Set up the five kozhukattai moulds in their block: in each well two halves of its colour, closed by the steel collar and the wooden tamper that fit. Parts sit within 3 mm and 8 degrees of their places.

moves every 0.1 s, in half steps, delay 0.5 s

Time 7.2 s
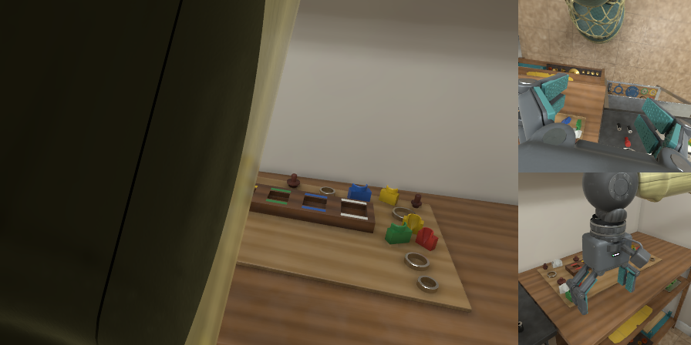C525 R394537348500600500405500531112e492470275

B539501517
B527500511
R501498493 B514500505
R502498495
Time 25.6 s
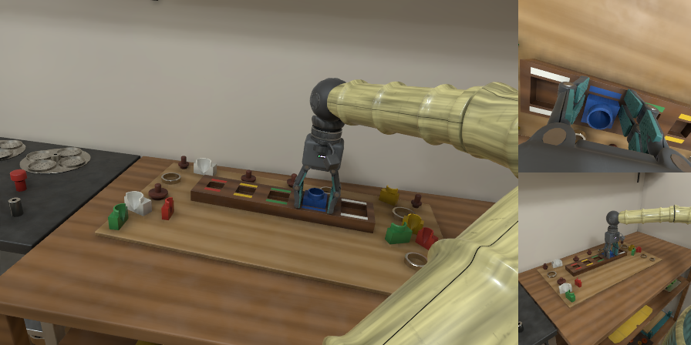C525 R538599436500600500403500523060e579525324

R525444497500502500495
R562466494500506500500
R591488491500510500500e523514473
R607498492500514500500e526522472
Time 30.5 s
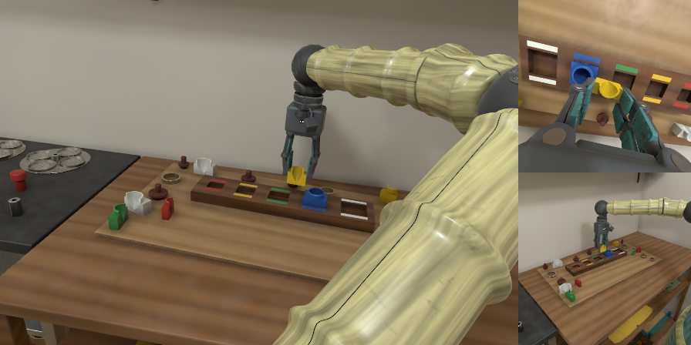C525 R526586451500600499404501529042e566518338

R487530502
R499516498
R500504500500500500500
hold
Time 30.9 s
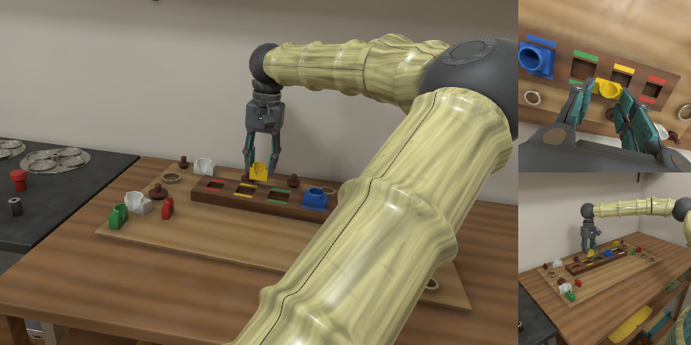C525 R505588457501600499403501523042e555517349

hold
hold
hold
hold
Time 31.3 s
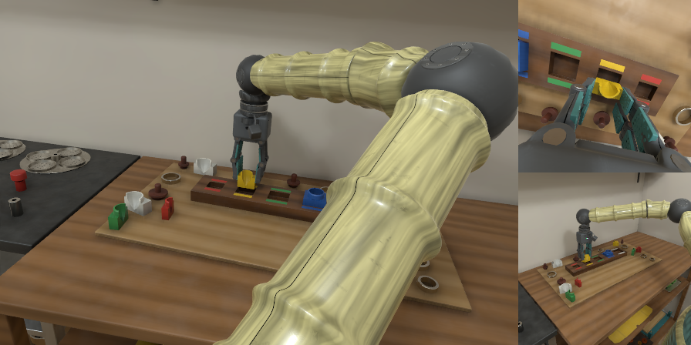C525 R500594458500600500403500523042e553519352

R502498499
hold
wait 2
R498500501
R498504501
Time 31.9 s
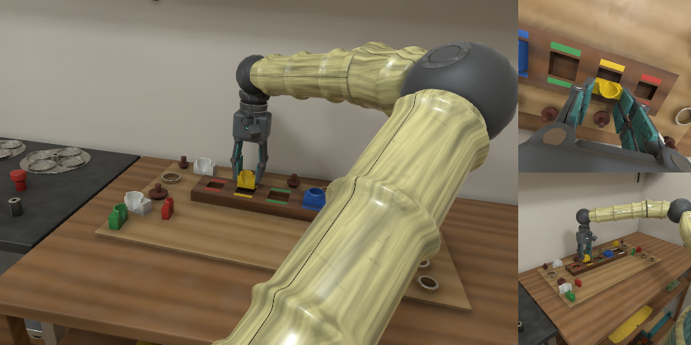C525 R500594458500600499403500523042e553518352

R500510500
R500512500
R500510500
R498510501
R498510501
R501510502
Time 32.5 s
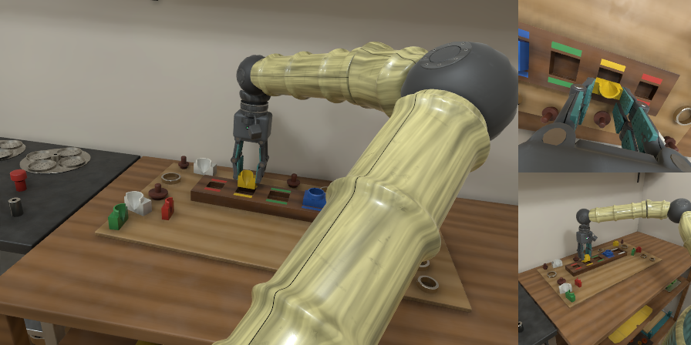C525 R500594458500600499403500523042e553519352

R500508500
R500506500
R500506500
R500506500
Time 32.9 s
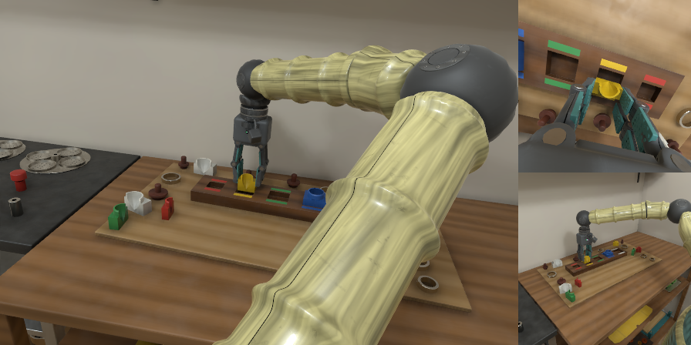C525 R500597458500600499403500523042e553519353

hold
hold
R500502500500500500510
R500502500500500500508
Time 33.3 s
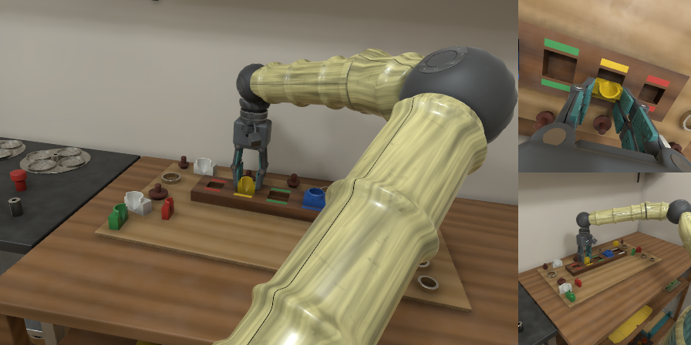C525 R500599458500600499403500523042e553520353

hold
hold
R497494499
R497480499e501498497
R498462501e500492496
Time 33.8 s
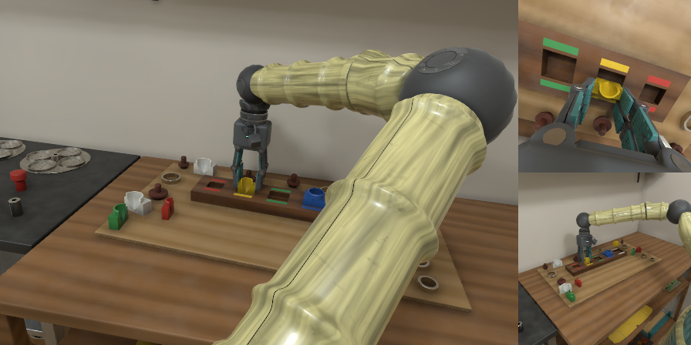C525 R500599458500600499403500523044e553520353

R496446502e493484495
R486444509500502500520e483482502
R462462527e460488524
R441482547499504498500e441496547
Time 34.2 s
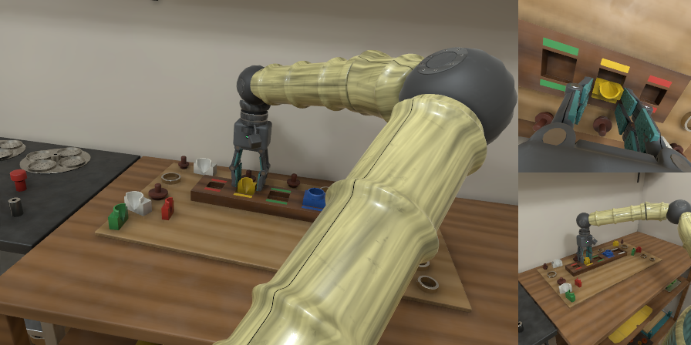C525 R500599458500600499403500523050e553520353

R425496561499506498500e426504558
R421500565500508500500e419508562
R420508564502508499500e418514560
R423514562502508499500e421520556
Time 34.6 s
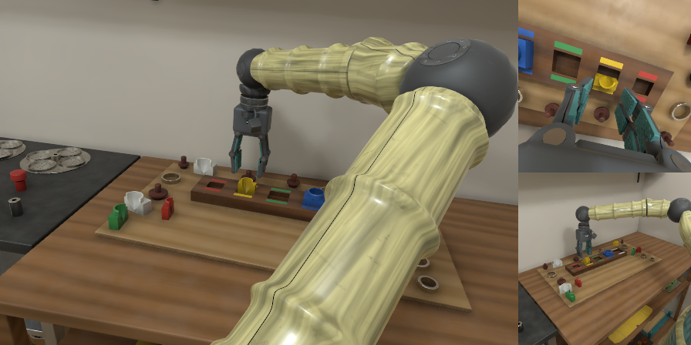C525 R499589459500600500403500523050e552517353

R434522552502506499500e431524549
R449528541500504500500e448526539
R471528523
R487526511
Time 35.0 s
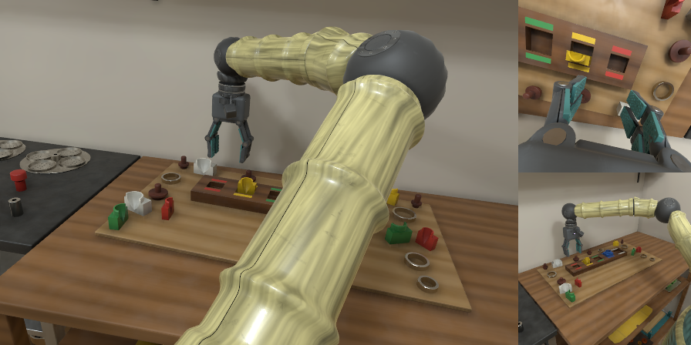C525 R484587471500600499404500527070e536518364

hold
hold
hold
hold
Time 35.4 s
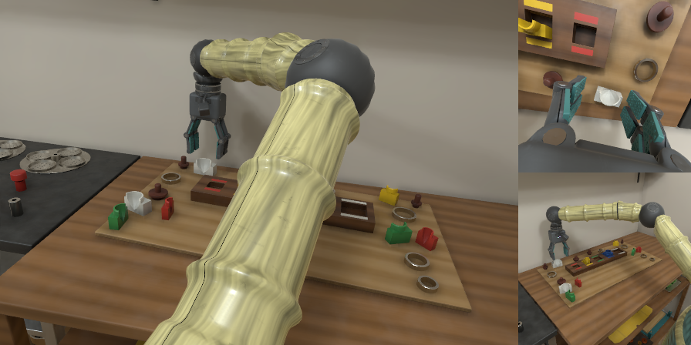C525 R470591483501600499405501531070e521523375

R500518500
R497536499
R498540501500502500500
R500530500
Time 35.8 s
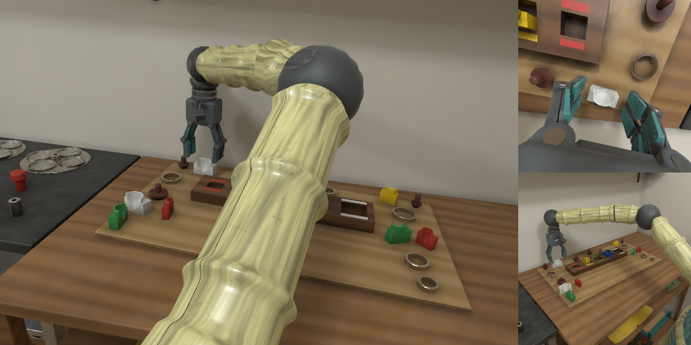C525 R469594484501600499405501532070e520524377

R499516498
R500506500
R500500500
R500498500500500500481
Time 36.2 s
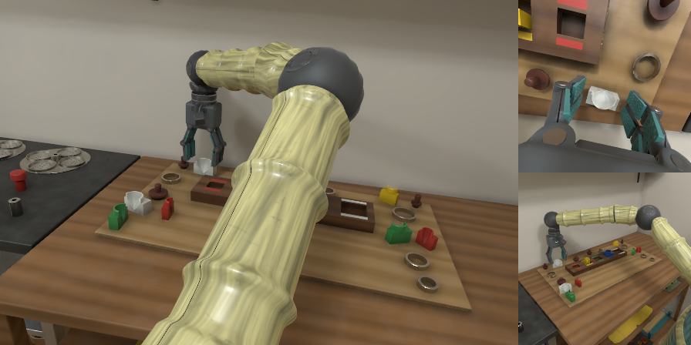C525 R468598484501600499405501531070e520525377

hold
hold
hold
R499498498
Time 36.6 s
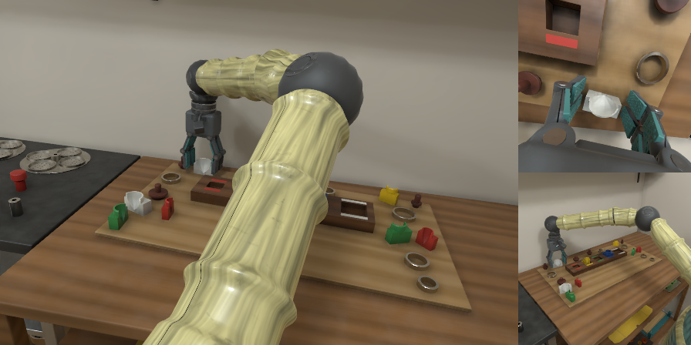C525 R469602484501600499405501532070e520527378

R501482497500500500494e507500496
R507462496
R527444487
R548436475500498500500
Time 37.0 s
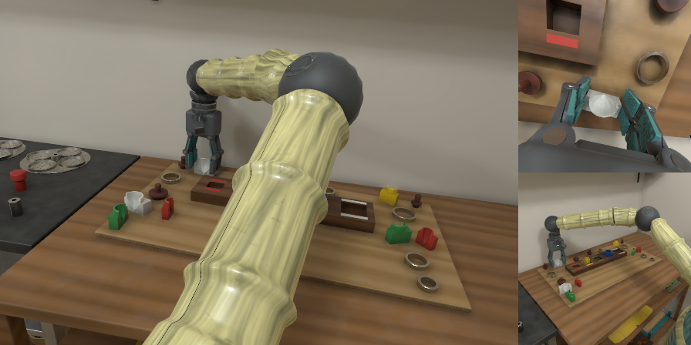C525 R469602484501600499405501532057e520527378

R571444463
R586460458500496500500e571478450
R592474455e577488447
R591482453500498500500e574490446
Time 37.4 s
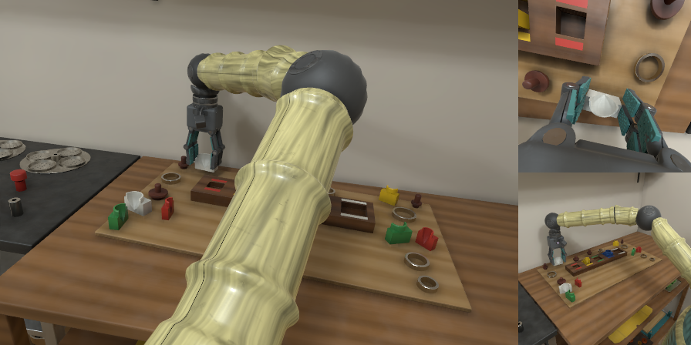C525 R470597483500600499405501532057e521526377

R591488453500496500500e571492445
R593492453e569496446
R594498452497498499500e567502445
R594500452497498499500e564504444
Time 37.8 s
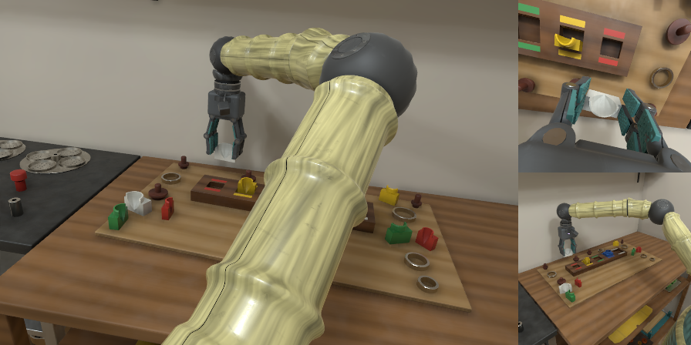C525 R486587475500600500405500530057e532519368

R593498454500496500500e561506443
R593498453e560508442
R593498453499498498500e558510441
R593498453499496498500e554512442
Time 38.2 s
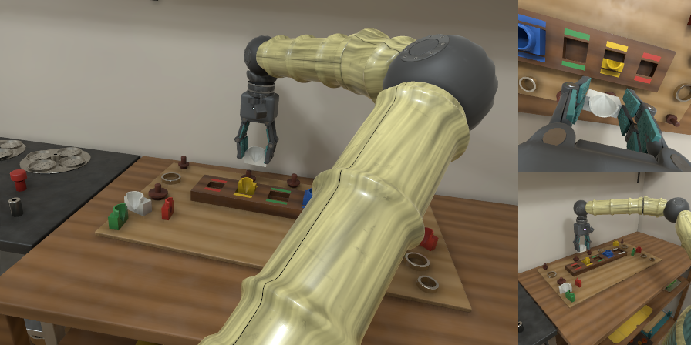C525 R506585465500600500404500528057e548517355

R593500454e552514441
R593500454500498500500e550516442
R591504453500498500500e548520443
R587514455499496498500e543524448
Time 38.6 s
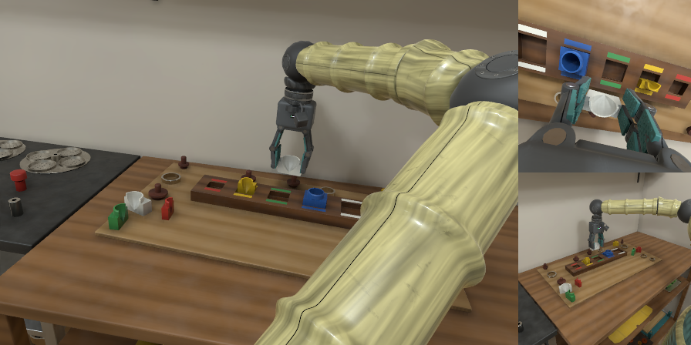C525 R526585455500600500404500526057e563519342

R573526462e537526457
R553534472
R529534486
R509528496
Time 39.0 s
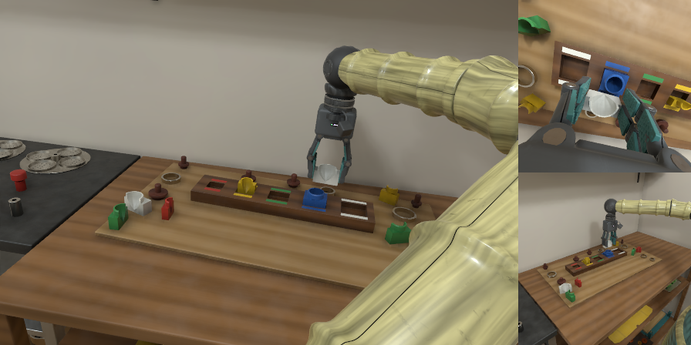C525 R547585444500600500403500524057e574522329

R497514499
hold
hold
R498498501
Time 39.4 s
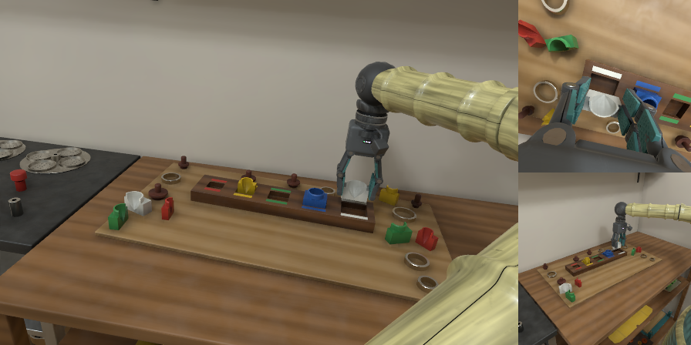C525 R561591437500600500403500523057e583527320

hold
hold
hold
R498498501
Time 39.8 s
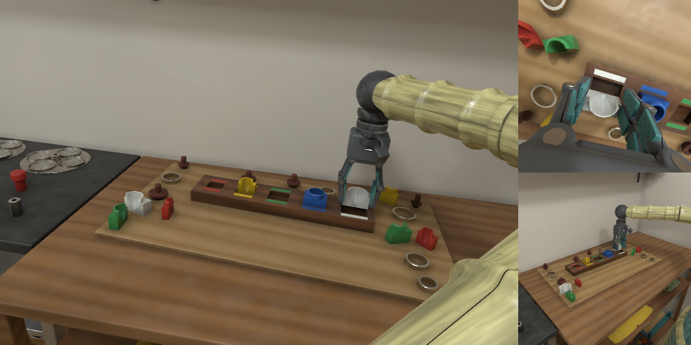C525 R562594437501600500403501523057e584529319

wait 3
R497500499
R498504501
R498506501
R498510501
R498510501
R498510501
R498510501
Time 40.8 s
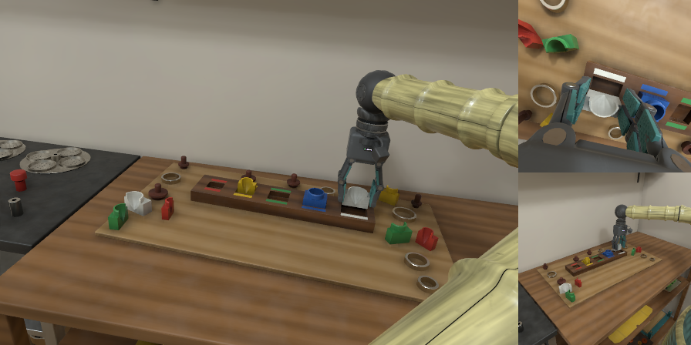C525 R561594437501600500403501523057e583529319

R498508501
R498506501
R498506501
R498506501
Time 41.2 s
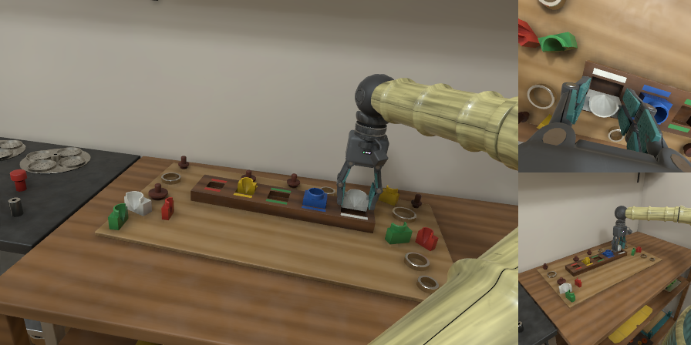C525 R561596437501600500403501523057e584529320

hold
R498500501500500500500
hold
hold
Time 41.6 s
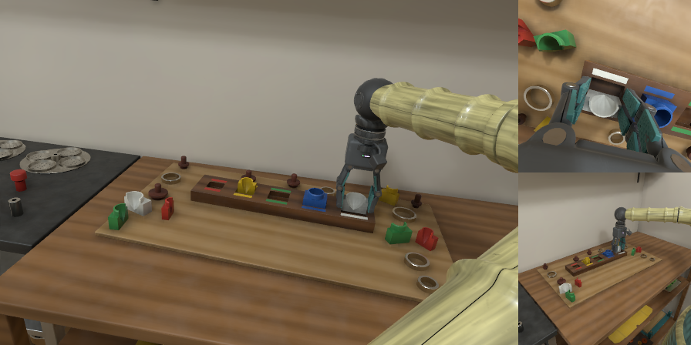C525 R561598437501600500403501523057e584530320

R500500500500500500510
R500500500500500500508
hold
hold
R497494499
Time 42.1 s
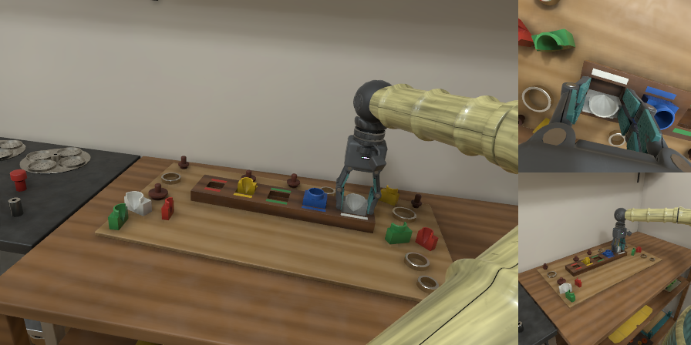C525 R561599437501600499403501523057e583530320

R497480499
R500462500e498494496
R505448497
R517450489500506500485
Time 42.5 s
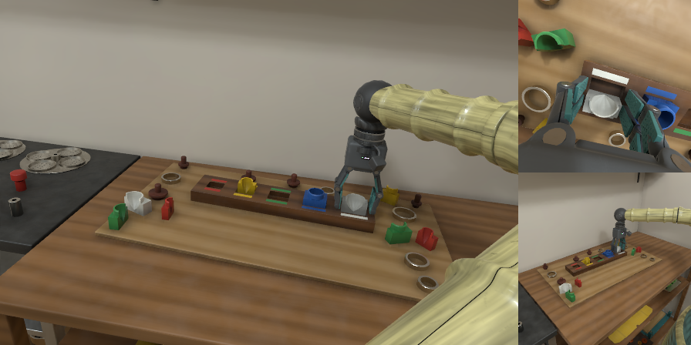C525 R562599437501600499403501523065e583530320

R543466474500522500500
R571484459500538500500e525508455
R588494453500550500500e531516445
R592500451500558500500e528516444
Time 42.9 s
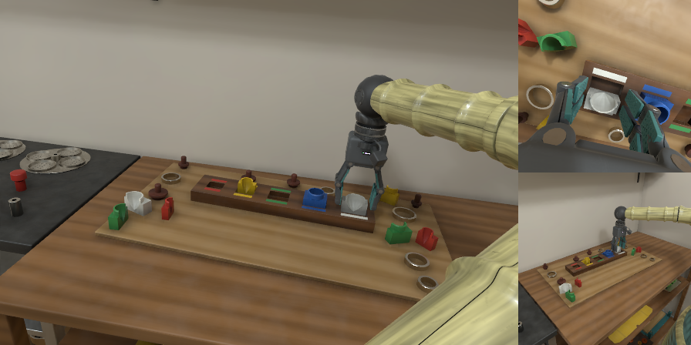C525 R562595437501600499403501523065e583529320

R587504451500560500500e525514446
R585508450500556500500e525518450
R575518457499548498500e522520458
R558526469499536498500e516520470
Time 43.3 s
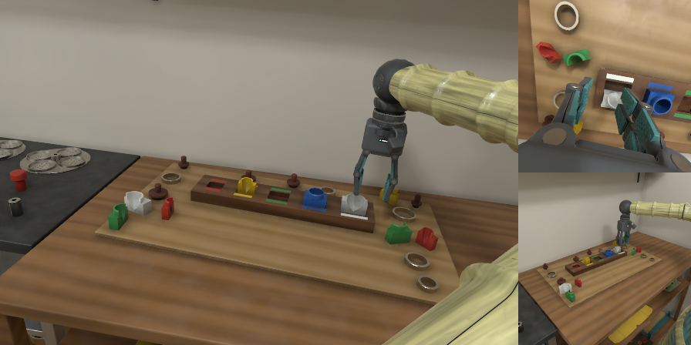C525 R571588432501600499407501538050e586528313

R531526482499520498500
R512520492500508500500
R501510497
R500504500
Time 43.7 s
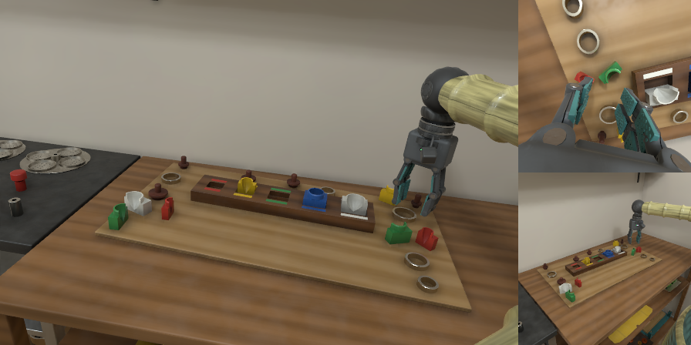C525 R590589421500600500432500573050e592532301

hold
hold
R497516499
R497534499
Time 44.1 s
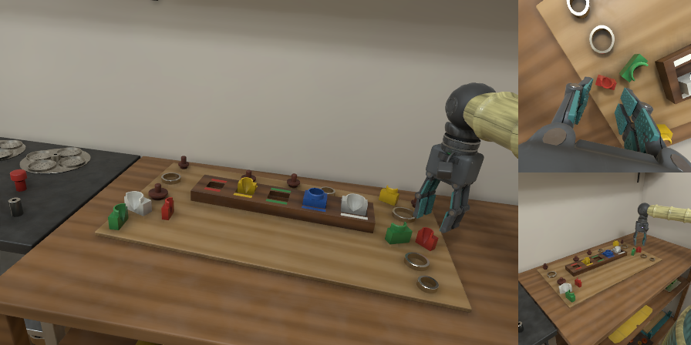C525 R599594417500600500446500584050e594535297

R500538500
R500530500
R497514499
hold
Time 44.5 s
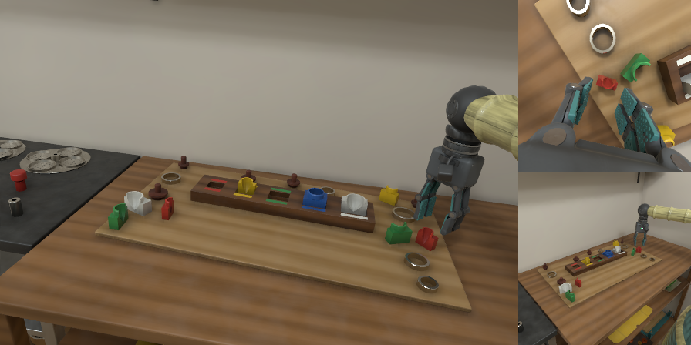C525 R599595417500600500446500584050e594535297

R498498501
R500498500499500498481
hold
hold
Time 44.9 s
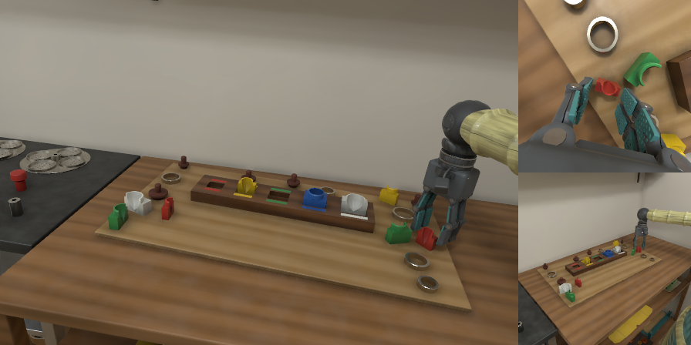C525 R599602417500600500446500584050e595537297

hold
R497496499
R497480499500500500493e501500497
R496460502500500500504e497494499
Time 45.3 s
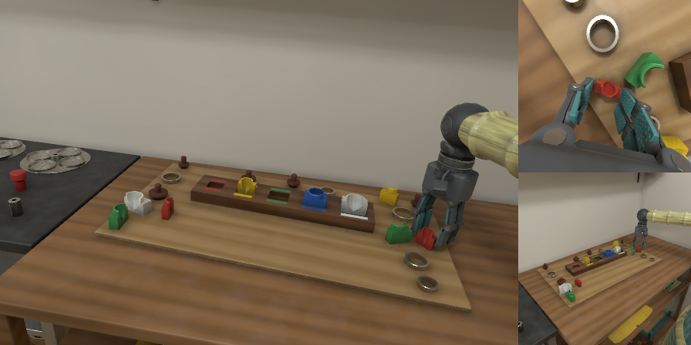C525 R599603417501600499446501584039e595537297

R490440503e492482502
R477428507
R447438519500496500500
R417462531500490500500
R400482537500484500500e475474541
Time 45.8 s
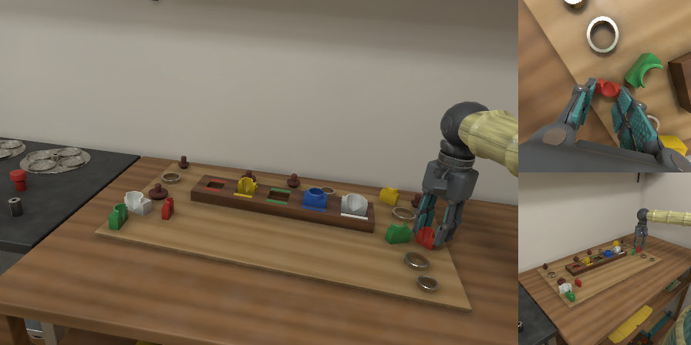C525 R599601417501600499446501584037e595537297

R399490538500480500500e477480545
R399496538501480502500e474480548
R397500539501478502500e471478550
R396500537500478500500e469480551
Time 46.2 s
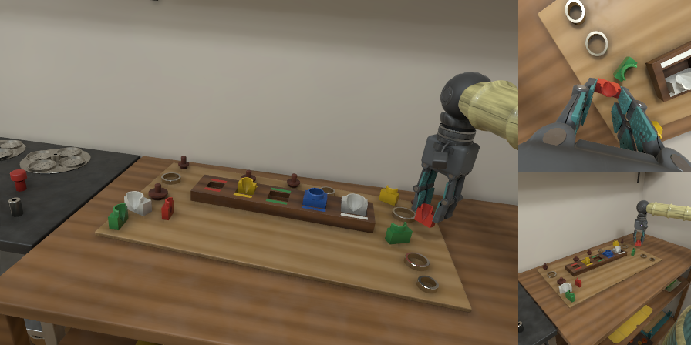C525 R593588419500600500445500584037e592531299

R396500537500478500500e467482552
R399498538501478502500e465482552
R399500538501478502500e462484554
R399498538501480502500e460484555
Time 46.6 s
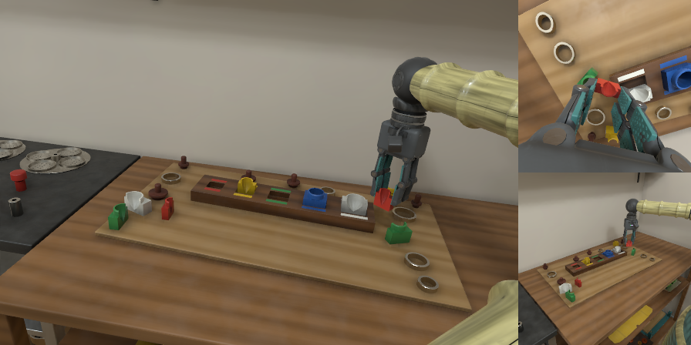C525 R572586427501600499434501576037e587526308

R399500538500480500500e457486557
R398498537500478500500e455488558
R398500537501478502500e453490559
R399500538501478502500e450490558
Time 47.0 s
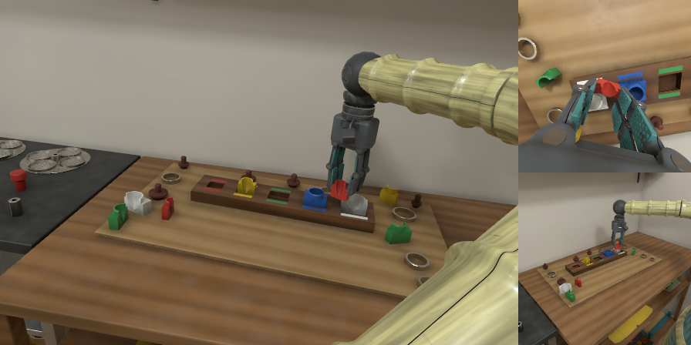C525 R550586436501600499423501563037e579521320

R399500538501478502500e447492559
R396500537500478500500e444496558
R399498538500480500500e441498558
R399504538501480502500e440500558
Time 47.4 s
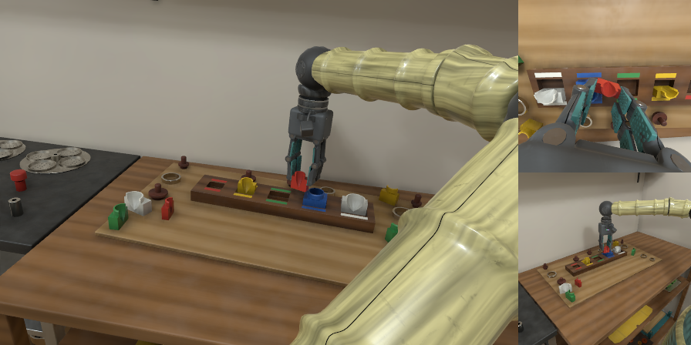C525 R528586444501600499414501550037e569518332

R402510537501484502500e440502556
R417522530500490500500e449506547
R434530524501494502500e461512539
R462532514501496502500e480512523
